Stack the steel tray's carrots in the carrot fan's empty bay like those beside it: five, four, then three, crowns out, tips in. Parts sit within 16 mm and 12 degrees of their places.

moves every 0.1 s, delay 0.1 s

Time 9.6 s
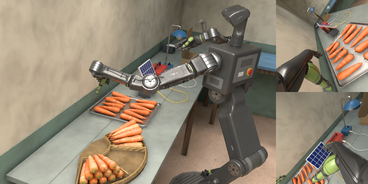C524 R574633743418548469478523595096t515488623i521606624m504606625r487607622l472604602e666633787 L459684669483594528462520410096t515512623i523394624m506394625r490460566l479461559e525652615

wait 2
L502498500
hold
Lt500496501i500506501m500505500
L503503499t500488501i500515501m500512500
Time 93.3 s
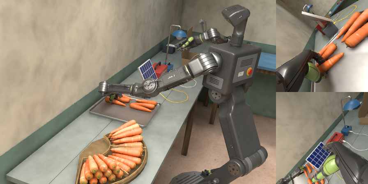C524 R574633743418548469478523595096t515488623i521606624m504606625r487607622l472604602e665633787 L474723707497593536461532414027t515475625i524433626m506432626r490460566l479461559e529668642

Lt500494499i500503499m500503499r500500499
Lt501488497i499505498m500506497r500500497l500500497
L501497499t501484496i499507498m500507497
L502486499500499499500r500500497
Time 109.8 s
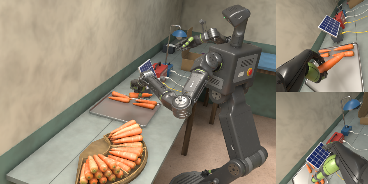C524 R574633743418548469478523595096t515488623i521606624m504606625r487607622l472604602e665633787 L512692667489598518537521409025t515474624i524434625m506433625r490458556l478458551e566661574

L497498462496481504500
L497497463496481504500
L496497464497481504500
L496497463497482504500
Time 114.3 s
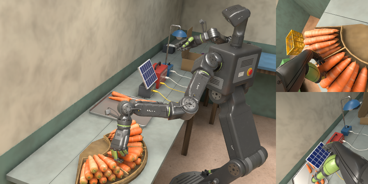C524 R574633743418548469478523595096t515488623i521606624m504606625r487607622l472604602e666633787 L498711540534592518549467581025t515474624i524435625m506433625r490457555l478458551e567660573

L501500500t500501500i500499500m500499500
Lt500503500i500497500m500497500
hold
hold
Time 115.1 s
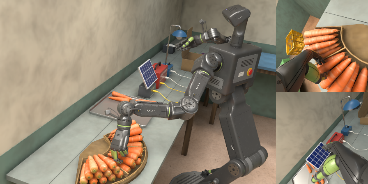C524 R574633743418548469478523595096t515488623i521606624m504606625r487607622l472604602e666633787 L497709540534592518549467581031t514477624i524431625m506430625r490457555l478458551e567659572

L501472505501503502500i500498500m500499500r500502506l501502505
L503470513502508505500r500502504l500501504
L504472521502513508500r500501507l500500504
L506478527501515510500i500499500l500501504
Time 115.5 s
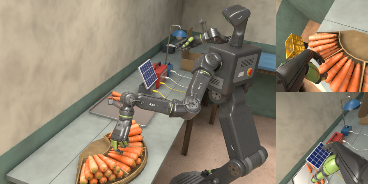C524 R574633743418548469478523595096t515488623i521606624m504606625r487607622l472604602e666633787 L497697545529595516560470574033t514477624i524429625m506429625r490459561l478460555e572660570

L506484531501515511500r500500504l501501504
L506489534500515511500r500500502l501501503
L505493534499515511500
L505495534498515511500
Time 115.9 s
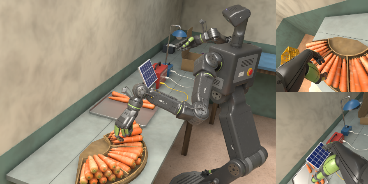C524 R575633743418548469478523595096t515488623i521606624m504606625r487607622l472604602e666633787 L499693558515598509579482558033t514477624i524429625m506429625r490459565l479461559e583667571

L506497534498515511500
L506497535497515511500
L506497535497515510500e522510505
L506498535496516510500
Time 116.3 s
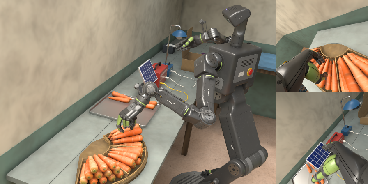C524 R574633743418548469478523595096t515488623i521606624m504606625r487607622l472604602e666633787 L500691573500600502592499540033t514477624i524429625m506429625r490459566l479461559e592673574

L506498534496516509500
L506498535496516509500
L506497536495516509500
L506498537495517508500
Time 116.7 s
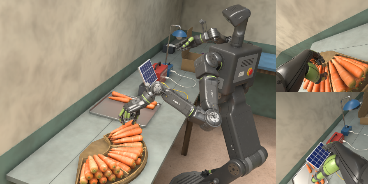C524 R574633743418548469478523595096t515488623i521606624m504606625r487607622l472604602e666633787 L501691586488599497597512519033t514477624i524429625m506429625r490459566l479461559e598675576

L506498538495517507500
L506498538496517505500
L507497539496517505500
L508498540496518504500
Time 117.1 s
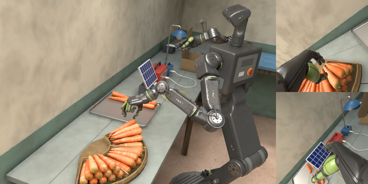C524 R574633743418548469478523595096t515488623i521606624m504606625r487607622l472604602e665633787 L503690602478597493597522493033t514477624i524429625m506429625r490459566l479461559e603677578

L509499541496519503500
L509498541497519502500
L510499540498519501500
L511499540498519499500
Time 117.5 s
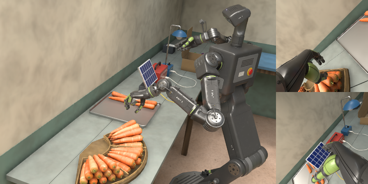C524 R574633743418548469478523595096t515488623i521606624m504606625r487607622l472604602e665633787 L506690622471596495589525462033t514477624i524429625m506429625r490459566l479461559e602676577

L512500539499518498500
L512500539500519498500
L513500539501519497500
L514500538501519497500
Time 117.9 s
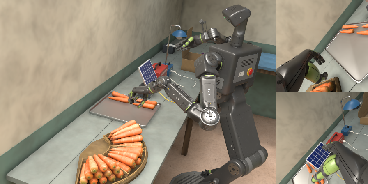C524 R574633743418548469478523595096t515488623i521606624m504606625r487607622l472604602e665633787 L511690639474597502576522439033t514477624i524429625m506429625r490459566l479461559e594673574

L513500537501519497500
L513500537502518497500
L513501537503518497500
L513501537503519497500
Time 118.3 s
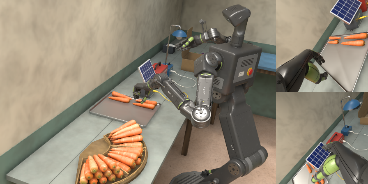C524 R574633743418548469478523595096t515488623i521606624m504606625r487607622l472604602e665633787 L516691655480597510557520421033t514477624i524429625m506429625r490459566l479461559e584670574

L513500537503519497500
L513500537503519498500e468491504
L514501537503519499500e467490506
L514501538503519500500
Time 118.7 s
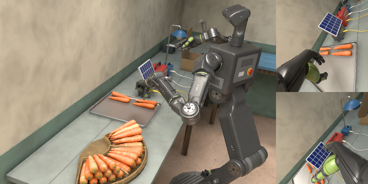C524 R574633743418548469478523595096t515488623i521606624m504606625r487607622l472604602e665633787 L521692672487597519533522408033t514477624i524429625m506429625r490459566l479461559e569666575

L514502538503518501500
L514505538503518502500
L514509536503519502500
L513515533502519503500
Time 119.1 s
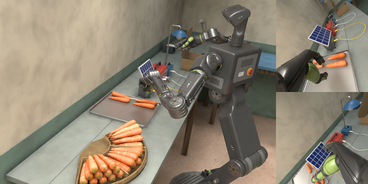C524 R574633743418548469478523595096t515488623i521606624m504606625r487607622l472604602e665633787 L526694686490596524510525404033t514477624i524429625m506429625r490459566l479461559e558663580

L511522529502518505500
L509527521502517506500
L507528513501515505500
L505524506501512504500
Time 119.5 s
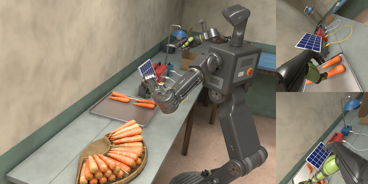C524 R574633743418548469478523595096t515488623i521606624m504606625r487607622l472604602e665633787 L529705698490595528481526405033t514477624i524429625m506429625r490459566l479461559e546663589

L503518502501508504500
L502510501500504503500
L501503500500502501500
L501499500
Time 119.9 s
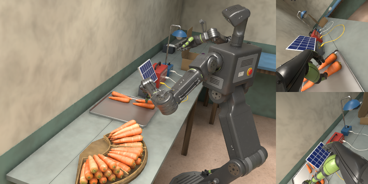C524 R574633743418548469478523595096t515488623i521606624m504606625r487607622l472604602e665633787 L529711699489595529472526407033t514477624i524429625m506429625r490459566l479461559e547665591

hold
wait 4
L502499499
hold
hold
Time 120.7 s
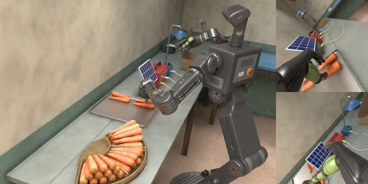C524 R574633743418548469478523595096t515488623i521606624m504606625r487607622l472604602e665633787 L529711699489595530472526408033t514477624i524429625m506429625r490459566l479461559e547665591

hold
L501509501
L501519502
L501521503
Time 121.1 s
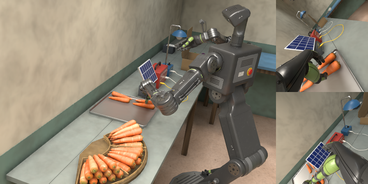C524 R574633743418548469478523595096t515488623i521606624m504606625r487607622l472604602e665633787 L530715699490595530472526408033t514477624i524429625m506429625r490459566l479461559e548668592

L501518503
L501515502500501500500
L501512502
L502506501
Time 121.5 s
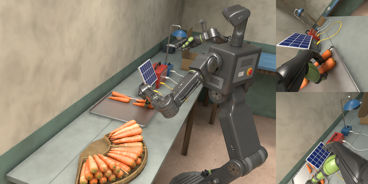C524 R574633743418548469478523595096t515488623i521606624m504606625r487607622l472604602e665633787 L529722700490595530471526408033t514477624i524429625m506429625r490459566l479461559e549671593

hold
L501499500
Lt501495500i500504500m500505500
hold
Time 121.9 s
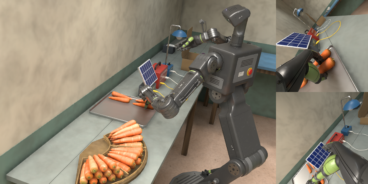C524 R574633743418548469478523595096t515488623i521606624m504606625r487607622l472604602e665633787 L529723700490595530471526408032t514476624i524429625m506430625r490459566l479461559e549672594

Li500505500m500505500
Lt500501500i500499500
Lt501495499i500502499m500502499
Lt501489497i499505498m500504498r500500497l500500498
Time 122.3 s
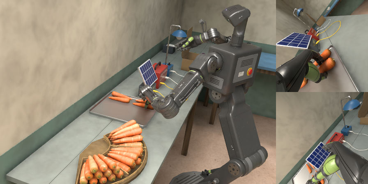C524 R574633743418548469478523595096t515488623i521606624m504606625r487607622l472604602e665633787 L529723700490595530471526408028t515475624i524431625m506434626r490459566l479461559e549672594

L501497499t501484496i499507498m500506497
L501484499i499507499l501500497
L501469499t501487497r500500497
L500457497499499501500l501499497e489480493
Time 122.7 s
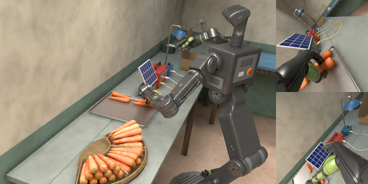C524 R574633743418548469478523595096t515488623i521606624m504606625r487607622l472604602e665633787 L529717700490595530471526408025t515473624i524431625m506434625r491460562l479461556e548669593

L498450492498499501500r499500497e487473491
L494450481497499500500r499500497l500500498e489463484
L491456471497499500500l500500498e497463478
L489468463497500501500r500499497l500500498e512480476
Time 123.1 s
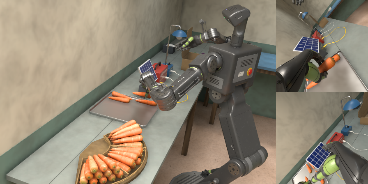C524 R574633743418548469478524595096t515488623i521606624m504606625r487607622l472604602e665633787 L527699694489596527473523407025t515473624i524431625m506434625r490460559l479460554e544659588

L488480458497500501500
L485488452496499502500
L484494449495499502500r500499499l500499499
L483496447494499503500
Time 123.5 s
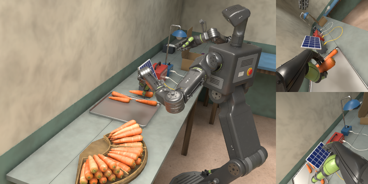C524 R574633743418548469478523595096t515488623i521606624m504606625r487607622l472604602e665633787 L522691675487597522473518405025t515473624i524431625m506434625r490459557l479460552e553656579

L484497447494499503500
L484497446493498503500t500487497m500505499r500499499l500499499
L484498446493498503500
L486498446492498504500
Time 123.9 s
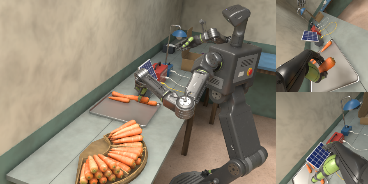C524 R574633743418548469478523595096t515488623i521606624m504606625r487607622l472604602e666633787 L514690649481598512474507404025t515473624i524431625m506434625r490458556l478459551e567660572

L488499446491499504500e517505495
L490500446491499504500e517507497
L492500445492498504500
L494501444492498504500e517507498
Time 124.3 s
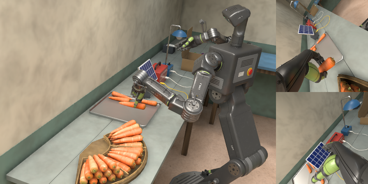C524 R574633743418548469478523595096t515488623i521606624m504606625r487607622l472604602e666633787 L509689626475597500476494403025t514473624i524431625m506434625r490457556l478458551e575661570

L496502444492498503500e515508499
L498503444492498502500
L499503444493497500500
L499503444495497498500
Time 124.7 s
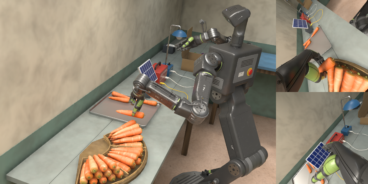C524 R574633743418548469478523595096t515488623i521606624m504606625r487607622l472604602e666633787 L508691602473596490480484403025t514473624i524431625m506434625r490457556l478458551e581662569

L499503444496498497500
L498505445495498495500
L498507447494497493500
L498512454490496493500
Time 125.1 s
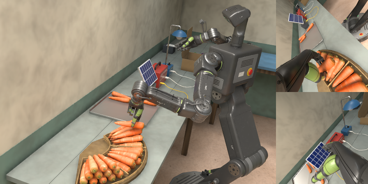C524 R574633743418548469478523595096t515488623i521606624m504606625r487607622l472604602e666633787 L508693578481597483482479404025t514473624i524431625m506434626r490457556l478458551e580657567

L499517463487496495500
L500520476490497497500
L501521488495499499500
L501515495
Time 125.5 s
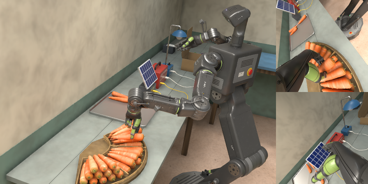C524 R574633743418548469478523595096t515488623i521606624m504606625r487607622l472604602e666633787 L508702566487594470484468407025t514473624i524431625m506434626r490457556l478458551e579655566

hold
Lt502488497m499506497
hold
hold
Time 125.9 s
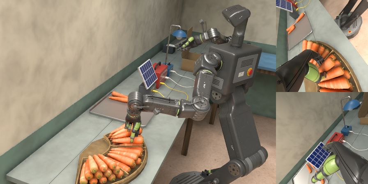C524 R574633743418548469478523595096t515488623i521606624m504606625r487607622l472604602e666633787 L508703565487594470484468407025t515473624i524431625m506434625r490457556l478458551e579656566

hold
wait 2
L500499501
hold
hold
